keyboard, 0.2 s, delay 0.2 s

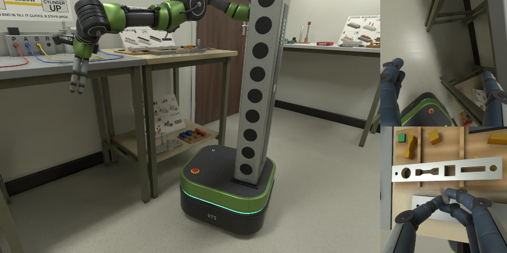R -115 1 1378, -43 89 15, 66 19 73, 0, tips 0 -6 143, 12 10 147, -12 -2 142. L -381 151 781, -42 90 15, -35 -31 88, 126, tips 0 75 145, 12 -74 147, -12 -74 147. Base. Camera 974, 0 39 92, 100 -1 0

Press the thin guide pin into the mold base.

R> a17 f14 s34 i2 q4 l10
